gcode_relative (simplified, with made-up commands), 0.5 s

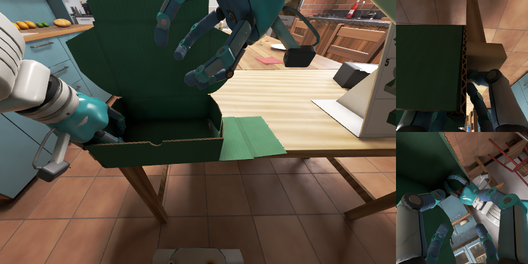R 360 16 959, -15 76 -63, -24 59 77, 66, tips 0 -40 123, 40 0 123, 0 40 123, -40 0 123. L 377 195 800, 44 -1 -90, -67 66 -34, 17, tips 0 16 123, 15 0 123, 0 -14 124, -16 0 124. Base. Head 0 43. Camera 160 0 1014, 73 0 -68, 0 -100 0

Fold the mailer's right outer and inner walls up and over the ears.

T1 G91 G1 X-47.6 Y-76.4 Z-35.5 A11.6 B13.8 C-8.4 S66.2
T2 G91 G1 X7.9 Y0.5 Z-0.6 A0.0 B0.1 C-4.1 S0.0
T2 M100 (thumb) 0.0 -25.4 -14.6
T2 M100 (index) -29.5 0.0 -24.5
T2 M100 (middle) 0.0 33.6 -25.7
T2 M100 (ring) 29.5 0.0 -24.3
